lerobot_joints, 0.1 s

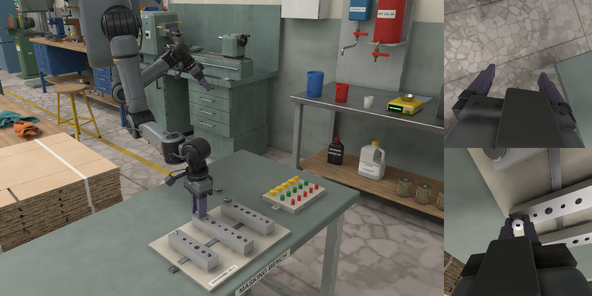R joints 4 0 74 95 -30 -97 -63, 204 -604 881, 0 0 -100, 32 -95 -1, 25. L joints -9 -5 4 135 -45 -92 39, 429 202 1084, 56 0 -83, 0 -100 0, 94. Torso joints 577. Base. Camera 12 -1596 1526, 24 89 -39, 96 -27 -2
{"right_j1.pos": 3.8, "right_j2.pos": 0.3, "right_j3.pos": 73.9, "right_j4.pos": 94.6, "right_j5.pos": -29.5, "right_j6.pos": -97.1, "right_j7.pos": -63.4, "right_grip.pos": 27, "left_j1.pos": -9.3, "left_j2.pos": -5.3, "left_j3.pos": 4.1, "left_j4.pos": 135.2, "left_j5.pos": -45.0, "left_j6.pos": -91.7, "left_j7.pos": 38.5, "left_grip.pos": 100, "t1.pos": 577.3, "forward.pos": 0.0, "left.pos": 0.0, "turn_left.pos": 0.0}

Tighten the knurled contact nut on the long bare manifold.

{"right_j1.pos": 2.3, "right_j2.pos": 0.2, "right_j3.pos": 70.0, "right_j4.pos": 95.2, "right_j5.pos": -16.7, "right_j6.pos": -96.7, "right_j7.pos": -43.8, "right_grip.pos": 1, "left_j1.pos": -9.1, "left_j2.pos": -5.2, "left_j3.pos": 3.9, "left_j4.pos": 135.1, "left_j5.pos": -45.0, "left_j6.pos": -91.8, "left_j7.pos": 38.7, "left_grip.pos": 100, "t1.pos": 577.2, "forward.pos": 0.1, "left.pos": -0.1, "turn_left.pos": 0.0}
